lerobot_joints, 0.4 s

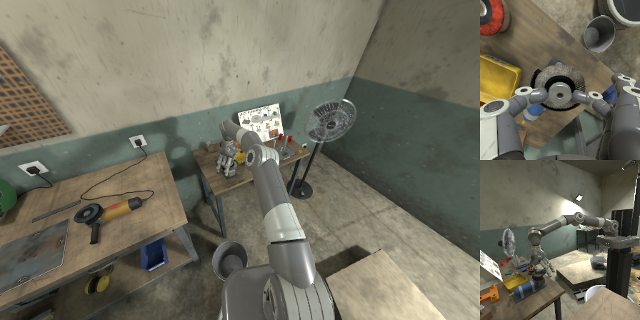R joints 3 71 29 40 -54 87 -153, 814 96 121, 0 0 -100, -81 58 0, 41, tips 0 -33 157, 30 100 174, 0 31 160, -30 99 175. Torso joints 820. Base. Head -8 43. Camera 22 145 875, 73 -11 -68, -15 -99 0
{"j1.pos": 2.6, "j2.pos": 71.1, "j3.pos": 29.4, "j4.pos": 40.4, "j5.pos": -54.3, "j6.pos": 87.0, "j7.pos": -152.9, "grip.pos": 27, "thumb_x.pos": 0.0, "thumb_y.pos": -33.2, "thumb_z.pos": 157.5, "index_x.pos": 30.3, "index_y.pos": 100.4, "index_z.pos": 173.7, "middle_x.pos": 0.0, "middle_y.pos": 31.1, "middle_z.pos": 160.0, "ring_x.pos": -30.3, "ring_y.pos": 98.6, "ring_z.pos": 174.7, "t1.pos": 819.5, "forward.pos": 0.0, "left.pos": 0.0, "turn_left.pos": 0.0, "pan.pos": -8.5, "tilt.pos": 42.5}

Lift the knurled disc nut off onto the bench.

{"j1.pos": 2.5, "j2.pos": 70.9, "j3.pos": 28.7, "j4.pos": 40.7, "j5.pos": -53.6, "j6.pos": 86.7, "j7.pos": -147.5, "grip.pos": 31, "thumb_x.pos": 0.0, "thumb_y.pos": -36.4, "thumb_z.pos": 157.6, "index_x.pos": 30.3, "index_y.pos": 123.5, "index_z.pos": 158.2, "middle_x.pos": 0.0, "middle_y.pos": 33.8, "middle_z.pos": 159.8, "ring_x.pos": -30.3, "ring_y.pos": 122.0, "ring_z.pos": 158.9, "t1.pos": 819.5, "forward.pos": -0.1, "left.pos": 0.0, "turn_left.pos": 0.0, "pan.pos": -8.4, "tilt.pos": 42.5}
